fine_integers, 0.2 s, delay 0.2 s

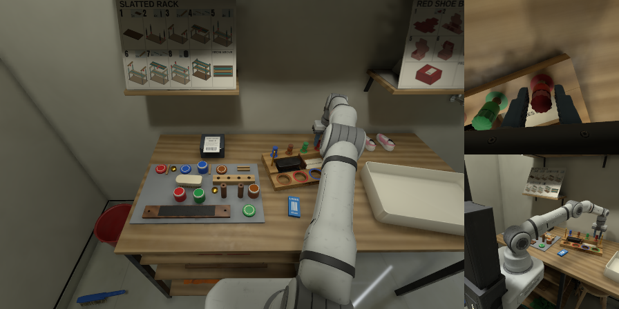R 757 -283 83, 0 0 -100, -9 -100 0, 33. Base. Head 0 44. Camera 6 150 733, 72 0 -69, 0 -100 0
75750,-28275,8292,31382,-1445,6,3340,0,0,0,-3,7675

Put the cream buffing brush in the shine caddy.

75436,-27469,13355,31400,-1308,105,3340,0,0,0,-11,7675
